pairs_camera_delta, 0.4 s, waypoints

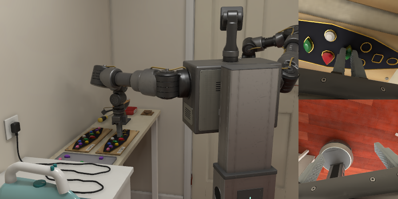R 558 -25 1927, 1 97 24, 98 -6 18, 110. L -166 196 1889, 2 97 25, 25 -24 94, 13. Base. Camera 679, -2 -97 -24

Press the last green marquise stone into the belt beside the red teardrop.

R: position x=+0 y=+0 z=-1 | L: position x=-1 y=-3 z=-1 rotation rx=+0.0 ry=+0.0 rz=+0.1 grip=+15 | base forward=+0 left=+0 turn_left=+0.0
